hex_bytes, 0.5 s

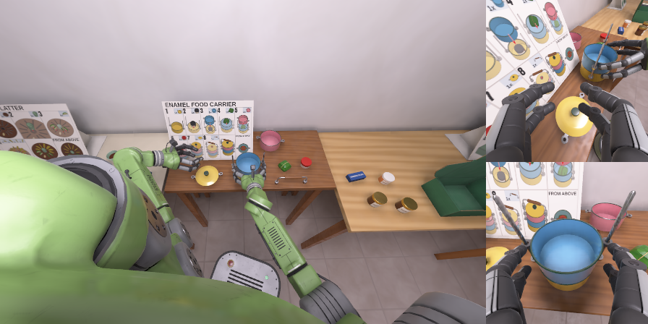R 29 701 414, -9 51 86, 99 0 11, 125, tips 19 -70 146, 18 71 147, -18 69 147, -18 -69 147. L -206 634 440, 70 57 43, 52 0 -85, 39, tips 19 27 147, 18 -27 147, -18 -27 147, -18 27 147. Base. Camera 782, 0 84 55, 100 0 0

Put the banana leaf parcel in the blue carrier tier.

7C580360880080080007B8008008008007F2801800800800800800800800800800800800800B1A800800800800800800800800800800800800800800800
